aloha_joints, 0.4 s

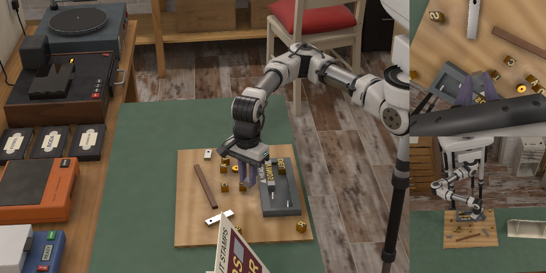R joints 70 93 -84 120 -84 94 14, 654 -71 86, 0 0 -100, 59 -81 0, 20. Torso joints 626. Base. Camera 1080 1266 1150, -19 -81 -55, -96 26 -5
[1.217, 1.629, -1.458, 2.087, -1.466, 1.639, 0.246, 0.19, 0.626, 0.000, 0.000, 0.000]

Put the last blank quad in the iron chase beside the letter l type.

[1.517, 1.560, -1.419, 2.352, -1.465, 1.690, -0.344, 0.00, 0.628, 0.000, 0.000, 0.000]
